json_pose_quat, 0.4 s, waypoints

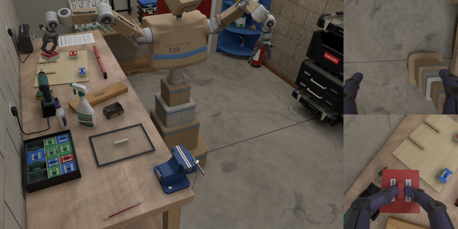R -13 -813 1198, -40 -24 -88, -51 86 0, 6, tips 0 -11 145, 0 11 146. L 439 357 1148, 0 0 -100, 0 -100 0, 126, tips 0 75 146, 0 -74 147. Base. Camera 1648 -769 1965, -71 32 -63, 39 92 2
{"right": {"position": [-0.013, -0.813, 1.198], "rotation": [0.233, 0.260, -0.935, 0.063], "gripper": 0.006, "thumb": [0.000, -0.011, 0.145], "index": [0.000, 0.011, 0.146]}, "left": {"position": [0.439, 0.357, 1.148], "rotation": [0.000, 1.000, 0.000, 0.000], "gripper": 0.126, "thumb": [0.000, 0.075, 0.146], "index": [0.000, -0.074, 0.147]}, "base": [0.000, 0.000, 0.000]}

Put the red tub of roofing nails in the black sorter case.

{"right": {"position": [-0.012, -0.813, 1.198], "rotation": [0.234, 0.260, -0.935, 0.062], "gripper": 0.000, "thumb": [0.000, 0.009, 0.134], "index": [0.000, -0.020, 0.128]}, "left": {"position": [0.439, 0.356, 1.147], "rotation": [0.000, 1.000, 0.000, -0.001]}, "base": [0.037, -0.006, 0.000]}
